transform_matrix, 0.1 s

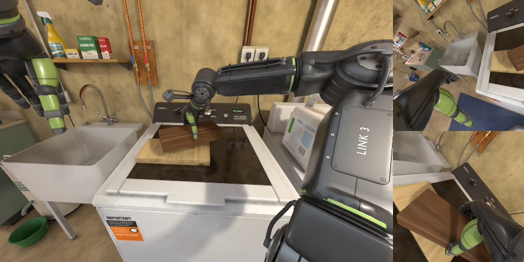R 469 -362 128, 4 -5 -100, 93 -35 6, 85, tips 14 -7 124, 21 92 126, 4 93 126, -12 93 121, -27 93 108. L 426 -25 277, 0 0 -100, -100 0 0, 96, tips 15 12 123, 21 -106 124, 4 -106 125, -13 -107 122, -28 -104 102. Camera 91 -63 358, 68 -59 -44, -66 -75 0
right matrix: 0.352 0.935 0.044 0.469 0.935 -0.350 -0.048 -0.362 -0.029 0.058 -0.998 0.128; gripper: 0.085; thumb: 0.014 -0.007 0.124; index: 0.021 0.092 0.126; middle: 0.004 0.093 0.126; ring: -0.012 0.093 0.121; little: -0.027 0.093 0.108
left matrix: 0.002 -1.000 -0.002 0.426 -1.000 -0.002 0.000 -0.025 0.000 0.002 -1.000 0.277; gripper: 0.096; thumb: 0.015 0.012 0.123; index: 0.021 -0.106 0.124; middle: 0.004 -0.106 0.125; ring: -0.013 -0.107 0.122; little: -0.028 -0.104 0.102

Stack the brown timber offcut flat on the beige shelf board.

right matrix: 0.511 0.858 0.049 0.495 0.860 -0.509 -0.046 -0.335 -0.014 0.065 -0.998 0.123; gripper: 0.070; thumb: 0.012 0.032 0.124; index: 0.021 0.069 0.125; middle: 0.005 0.079 0.124; ring: -0.012 0.085 0.122; little: -0.027 0.092 0.108
left matrix: 0.002 -1.000 -0.001 0.426 -1.000 -0.002 -0.001 -0.025 0.001 0.001 -1.000 0.277
